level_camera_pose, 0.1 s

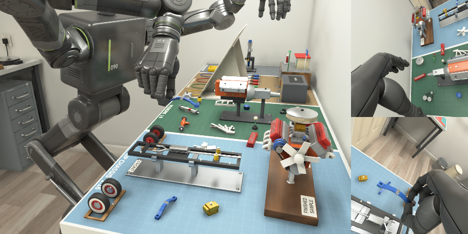R -26 212 589, 0 100 0, -31 0 -95, 0, tips 19 35 106, 19 55 108, 6 45 63, -10 43 56, -22 42 51. L 308 66 1054, 0 100 0, -12 0 99, 96, tips 15 12 123, 21 -106 124, 4 -106 125, -13 -107 122, -28 -104 102. Base. Camera 1181, -1 38 93, 100 2 0
R494553397500600500469500405000t500500500i500500500m500500500r500500500l500500500 L577516513500600500488500599096t500500500i500500500m500500500r500500500l500500500 B500500500

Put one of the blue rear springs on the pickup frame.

R496558397500600498468498405000t501505498i501494496
